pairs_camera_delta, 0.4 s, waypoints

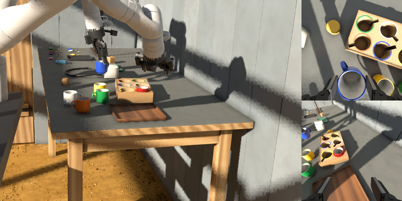R 17 -116 1544, 5 40 91, 97 18 -14, 72. L -221 -193 1894, 18 91 38, 44 27 -86, 54. Camera 502, 5 -96 -28

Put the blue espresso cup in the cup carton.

R: position x=+0 y=+0 z=+0 | L: position x=+30 y=+3 z=-18 rotation rx=-1.3 ry=+24.8 rz=+6.9 grip=-14
